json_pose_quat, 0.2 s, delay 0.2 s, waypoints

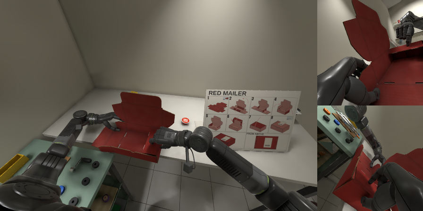R 373 163 888, 17 39 -91, -16 92 36, 21, tips 16 22 125, 15 71 125, 6 44 65, -10 41 58, -21 40 53. L 427 419 845, 12 -70 -70, -57 53 -63, 44, tips 21 -27 123, 21 -86 126, 4 -86 125, -12 -86 122, -28 -88 109. Base. Head 22 38. Camera 90 33 1391, 71 30 -64, 38 -93 -1
{"right": {"position": [0.373, 0.163, 0.888], "rotation": [0.099, -0.060, 0.974, 0.192], "gripper": 0.021, "thumb": [0.016, 0.022, 0.125], "index": [0.015, 0.071, 0.125], "middle": [0.006, 0.044, 0.065], "ring": [-0.010, 0.041, 0.058], "little": [-0.021, 0.040, 0.053]}, "left": {"position": [0.427, 0.419, 0.845], "rotation": [0.063, 0.300, -0.872, 0.381], "gripper": 0.044, "thumb": [0.021, -0.027, 0.123], "index": [0.021, -0.086, 0.126], "middle": [0.004, -0.086, 0.125], "ring": [-0.012, -0.086, 0.122], "little": [-0.028, -0.088, 0.109]}, "base": [0.000, 0.000, 0.000], "head": [0.386, 0.661]}

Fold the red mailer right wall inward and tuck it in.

{"right": {"position": [0.374, 0.165, 0.888], "rotation": [0.101, -0.061, 0.975, 0.186], "gripper": 0.020, "thumb": [0.015, 0.023, 0.124], "index": [0.015, 0.073, 0.125], "middle": [0.006, 0.043, 0.070], "ring": [-0.010, 0.041, 0.061], "little": [-0.022, 0.040, 0.055]}, "left": {"position": [0.426, 0.416, 0.837], "rotation": [0.064, 0.300, -0.872, 0.381], "gripper": 0.062, "thumb": [0.015, -0.008, 0.125], "ring": [-0.012, -0.087, 0.122]}}
